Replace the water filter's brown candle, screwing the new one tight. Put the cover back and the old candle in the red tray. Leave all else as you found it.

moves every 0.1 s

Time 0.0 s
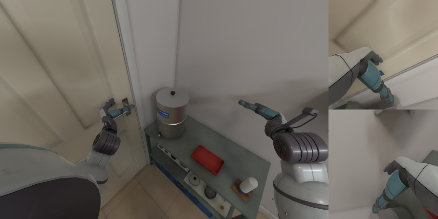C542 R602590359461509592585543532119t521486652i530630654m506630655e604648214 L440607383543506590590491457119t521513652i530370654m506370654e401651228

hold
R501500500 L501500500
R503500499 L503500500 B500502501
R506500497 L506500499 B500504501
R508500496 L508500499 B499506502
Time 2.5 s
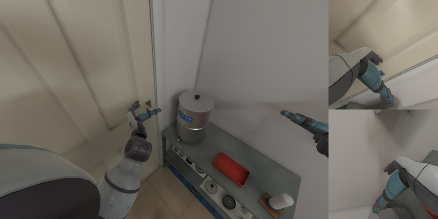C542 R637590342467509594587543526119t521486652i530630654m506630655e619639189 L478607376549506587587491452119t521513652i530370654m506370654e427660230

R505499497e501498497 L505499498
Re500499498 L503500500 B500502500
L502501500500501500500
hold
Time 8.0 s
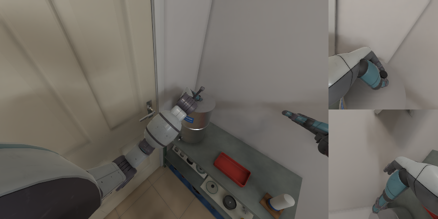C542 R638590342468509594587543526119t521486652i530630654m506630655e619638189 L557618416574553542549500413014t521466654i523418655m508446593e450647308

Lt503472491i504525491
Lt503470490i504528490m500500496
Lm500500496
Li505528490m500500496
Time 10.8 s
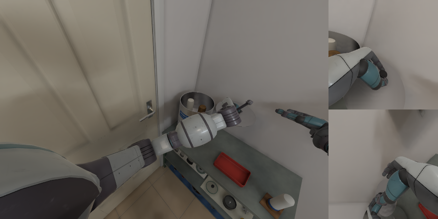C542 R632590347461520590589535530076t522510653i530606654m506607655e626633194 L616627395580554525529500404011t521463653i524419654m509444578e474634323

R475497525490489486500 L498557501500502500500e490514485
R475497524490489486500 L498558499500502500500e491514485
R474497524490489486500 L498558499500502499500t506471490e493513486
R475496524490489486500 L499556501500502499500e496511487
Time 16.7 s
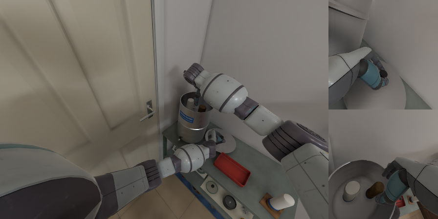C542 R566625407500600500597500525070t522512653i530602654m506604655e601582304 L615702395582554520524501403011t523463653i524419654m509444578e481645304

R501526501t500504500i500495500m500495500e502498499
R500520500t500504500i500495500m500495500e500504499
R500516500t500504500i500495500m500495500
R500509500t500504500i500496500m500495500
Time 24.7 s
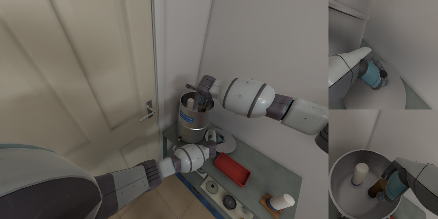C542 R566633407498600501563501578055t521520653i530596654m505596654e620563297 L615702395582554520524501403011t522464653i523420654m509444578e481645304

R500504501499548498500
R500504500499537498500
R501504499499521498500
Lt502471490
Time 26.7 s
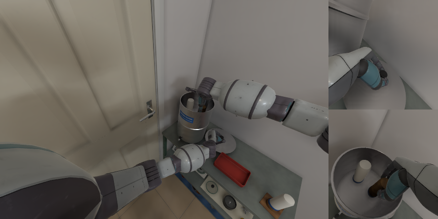C542 R566634407501600500546500589041t522528653i530589654m505588654e624562294 L615702395582554520524500403011t522464653i523420654m509444578e481645304

R500501499500453501500t502529492e526485478
R500501499499458502500
R500501499499462502500e512489490
R501501499499466502500
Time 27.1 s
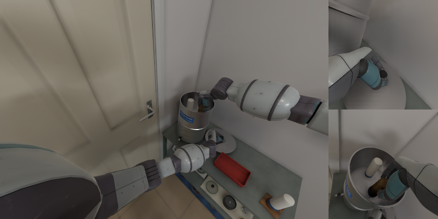C542 R566634406501600500486500599040t522527653i531589654m506588655e632557287 L615702395582554520524500403011t522464653i523420654m509444578e481645304

R501501499499469501500
R500501500499470501500
R500501500499469501500
R500501500499469501500
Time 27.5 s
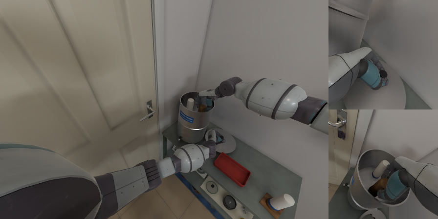C542 R566634406500600501446499584040t522527653i531589654m506588655e633559286 L615702395582554520524500403011t522464653i523420654m509444578e481645304

R500500500499469500500e487528507
R500500500499467499500
R501500500499463499500
R501499500499460499500
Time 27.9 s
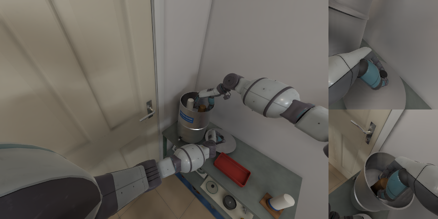C542 R566634406500600501418499557040t522527653i531589654m506588655e626569290 L615702395582554520524500403011t522464653i523420654m509444578e481645304

R501499500499457499500
R501498501499453499500
R501498501499451499500e437487545
R501497501499455498500
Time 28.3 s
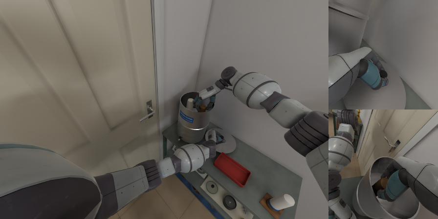C542 R566634406498600501400498498041t522527653i531588654m506588655e607569304 L615702395582554520524500403011t522464653i523420654m509444578e481645303

R501496501499465497500
R500496500499481497500
R500496500499493498500
hold
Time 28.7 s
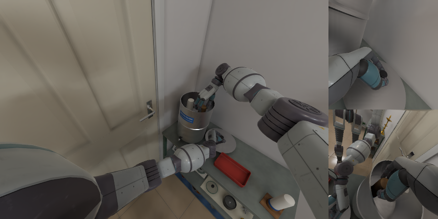C542 R567634406499600500409499459040t523527653i531588654m506588655e592566312 L615702395582554520524500403011t522464653i523420654m509444578e481645303

hold
R501497500t501527493i499484496m501491497
R501498500500501499500t500512498i499492499m500496499
R500499500500502499500t500499500i500499500m500499500
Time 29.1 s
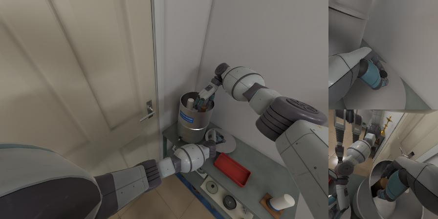C542 R567634406499600500409499459041t523527653i531589654m506588655e591566313 L615702395582554520524500403011t522464653i523420654m509444578e481645303

R500499500500505499500i500501500m500501500
R500498500500517499500
R501497500501531500500t500500499i500501500m500501500e554507472
R501498498501543500500t500499500i500501500m500502500
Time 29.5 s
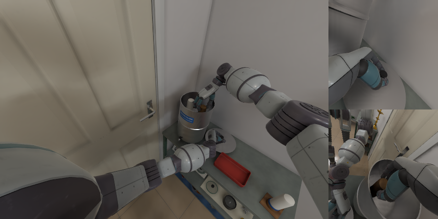C542 R567633407501600500402501480045t522524653i531591655m506589655e602567308 L616702395582553520524500403011t522464653i523420654m509444578e482645303

R501499497501549501500t500495500i500505500m500506500
R499500498501548502500i499507499m500506499e557499460
R498500500502544502500t499497500i499505500 Lt501471490
R498499500502541502500i499501500e537484472
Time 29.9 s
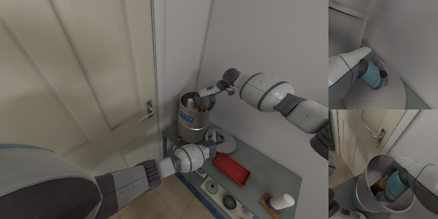C542 R566632407502600499410502543056t522520653i530597654m506595654e623566294 L615702395582554520523500403011t522464653i523420654m509444578e481645304

R498501499501537502500i500498500
R500500499501534501500i500498500
R499501500501532501500
R499500501501531500500e510473495
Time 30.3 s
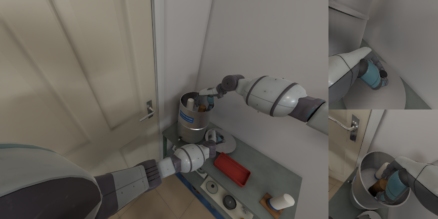C542 R566632406500600499441501581056t522520653i530596655m506596654e632559287 L615702395582554520524500403011t522464653i523420654m509444578e481645304

R499500500501530500500e505471500
R500500500501530500500
R500501500501530500500
R500501501501533500500
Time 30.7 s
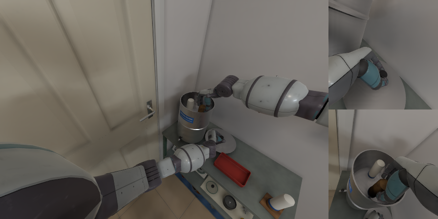C542 R566632406500600500479500598055t522520653i530596655m506596654e633551287 L615702395582553520524500403011t522464653i523420654m509444578e481645304

R500500502500537500500e490499510
R499500502500540500500
R499500502500545499500e476502521
R499502501500551499500
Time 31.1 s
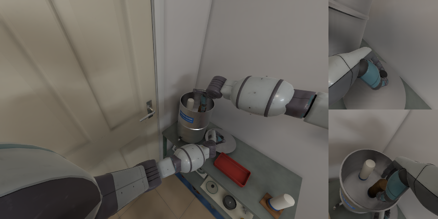C542 R566632407499600500533501594055t522520653i530596655m506596654e628552292 L615702395582554520524500403011t522464653i523420654m509444578e481645304

R499501502500556499500e459507533
R500503502500557499500
R499504501499550498500e454511532
R499505500499541498500e459511525
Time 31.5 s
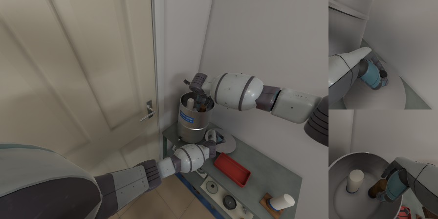C542 R566633407499600501588501547055t522520653i530596655m506596654e612556304 L616702395582553520524500403011t521464653i523420654m509444578e481645303

R500503500499526498500
R500502499499512499500
hold
hold
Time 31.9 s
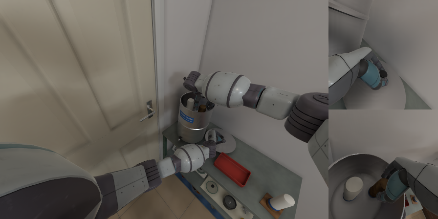C542 R566634407500600501597500525055t522520653i530596655m506596654e605558308 L615702395582554520524500403011t521464653i523420654m509444578e481645304

hold
hold
R501501501t500501500i500499500
R501502501499499500500t500505500i500495500m500496500
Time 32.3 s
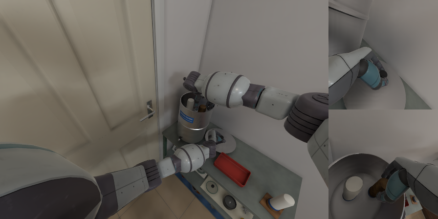C542 R566634407500600501597500525055t522520653i530596655m506596654e605558308 L615702395582554520524500403011t521464653i523420654m509444578e481645304

hold
R500502500500499500500t500505500i500495500m500496500
Rt500504500i500495500m500496500
R500501500500496500500i500499500m500496500
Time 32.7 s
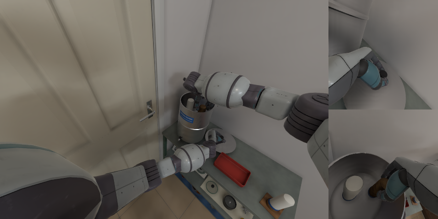C542 R566634407500600500597500526045t522525653i530590655m506591654e605558308 L615702395582554520524500403011t521464653i523420654m509444578e481645304

R500500500500487500500t500498500m500496501
R500500500500475500500t500505499i500495499m500499500
R500501499500460501500t501517497i500487498m500496499e536489479
R500501499499449501500t502528493i499481495m501493497
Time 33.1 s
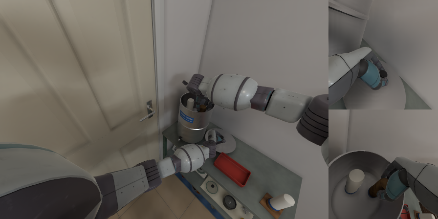C542 R566634407501600500583499555042t522526653i530589655m505589654e613556303 L615702395582554520524500403011t521464653i523420654m509444578e481645304

R500500498499443501500t502530492i499480495m501491497e545488467
R500501498500443501500t502530492i499479495m501490497
R500500499500449501500e532490473
R501501499500455502500e522486481
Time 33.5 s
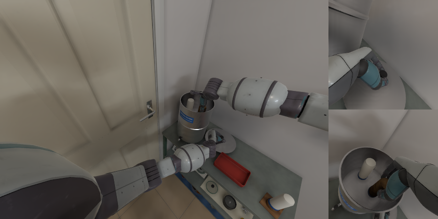C542 R566634407502600500530500596041t522527653i530589655m506589654e628552292 L615702395582554520524500403011t521464653i523420654m509444578e481645304

R501501499499460502500
R501501499499465501500
R501501499499469501500
R501501500500472501500e503504497
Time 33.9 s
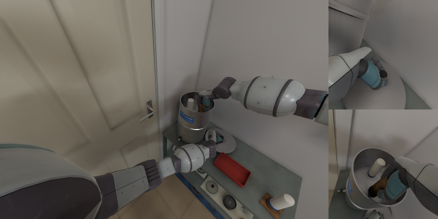C542 R566634406501600500472500596041t522527653i530589655m506589654e632549288 L615702395582554520524500403011t521464653i523420654m509444578e481645304

R501501500500472501500
R501501500499471501500
R501500501499471501500e495531502
R501500501499471500500e490540503
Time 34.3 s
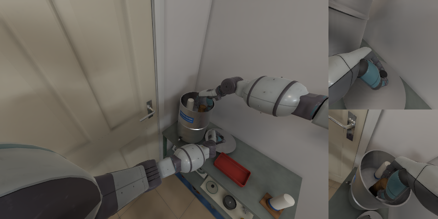C542 R566634406500600501440499580041t522527653i530588655m506588654e632556288 L615702395582554520524500403011t521464653i523420654m509444578e481645304

R501500500499469500500e484542507
R501500500499465500500
R501500501498461500500
R501499501498457499500
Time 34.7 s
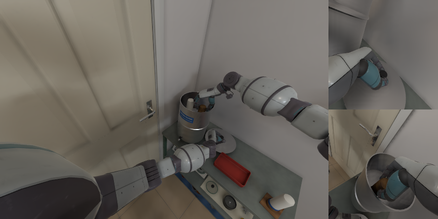C542 R566634406500600501411499546041t522527653i530588655m506588654e623569293 L615702395582554520524500403011t521464653i523420654m509444578e481645304

R501498501499453499500
R501498501499451499500e438489544
R501497502499455499500
R501496502499464498500
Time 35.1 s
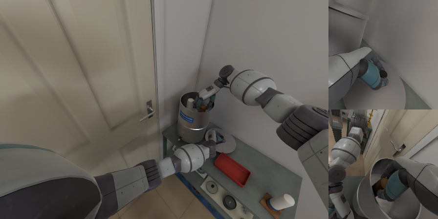C542 R566634406499600501401499483041t522527653i530588655m506588654e602567308 L615702395582554520524500403011t521464653i523420654m509444578e481645304

R500496501499479498500
hold
hold
Rt500529492m500491497
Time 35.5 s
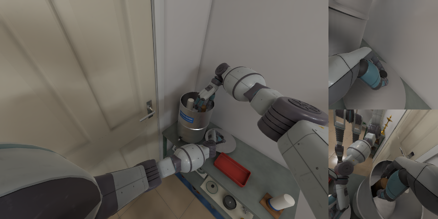C542 R567634406499600501409499459041t523527653i530589655m506588654e592565313 L615702395582554520524500403011t521464653i523420654m509444578e481645303

R500497500t500514497i500490498m500496499
R500498500500501499500t501500500i500500501m501500500
R500499500500502499500t500499500i500501500m500501500
R500499500500505499500m500501500
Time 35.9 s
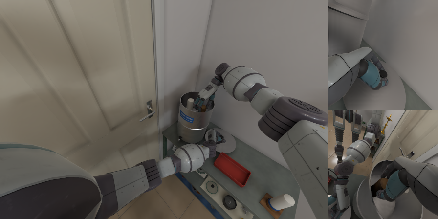C542 R567634406500600501409500459043t523526653i531590656m506589655e593565312 L615702395582554520524500403011t521464653i523420654m509444578e481645304

R500499500500517499500t500500499i500500499
R500497499500531500500t500499500i500501500m500501500e551506473
R501497498500543501500t500496500i500505500m500505500
R500497498501549502500t499494500i499507500m500506500
